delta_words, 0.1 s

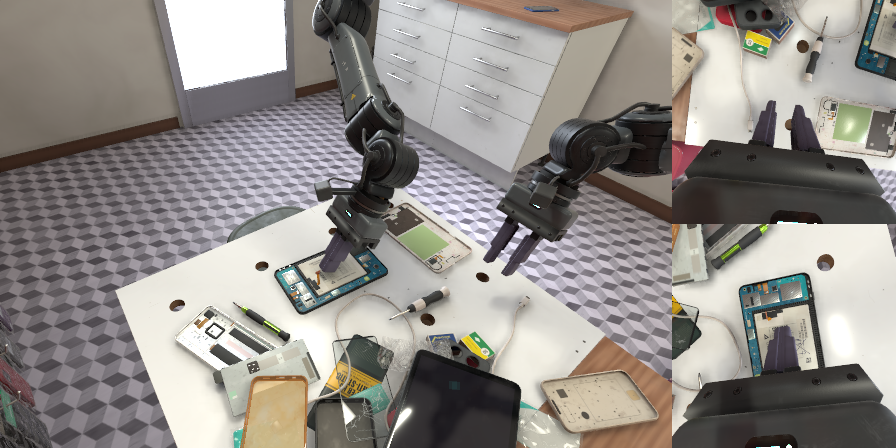R 12 496 452, -43 87 -25, -52 -1 85, 0. L 291 441 420, -35 90 -26, -61 0 80, 24. Camera 520, 3 66 75, 100 -5 0

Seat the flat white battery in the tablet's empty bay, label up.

R down 9 tipaway 0 open 4 L right 0
